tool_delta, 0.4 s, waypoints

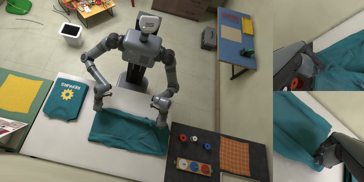R -141 1267 347, 3 100 8, -21 8 -97, 0, tips 15 40 124, 24 50 124, 6 51 126, -13 48 121. L 308 1144 202, 0 100 -5, -3 5 100, 0, tips 15 -40 123, 23 -45 123, 6 -51 126, -13 -47 121. Base. Camera 1324, 12 92 38, 99 -13 0

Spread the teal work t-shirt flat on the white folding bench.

R500501500501500500500t509542476i498477488m500483491r499501500 L501495503499500497500t508459476i498520488m500516491r499499500 B500500500
